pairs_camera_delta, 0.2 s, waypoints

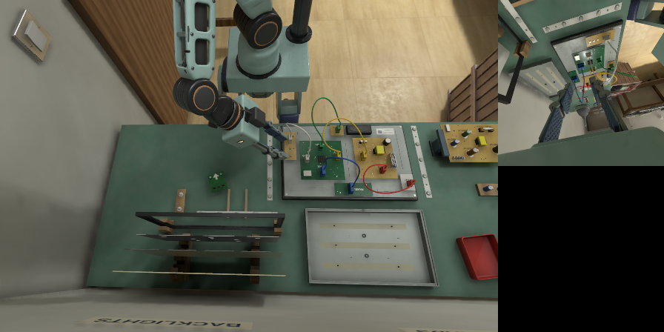R 81 -54 693, 65 28 71, 2 -94 35, 42. Base. Camera 880, -5 -36 -93

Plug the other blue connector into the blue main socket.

position x=-2 y=+1 z=-2 rotation rx=+0.1 ry=+0.1 rz=-0.1 | base forward=-1 left=+0 turn_left=+0.0
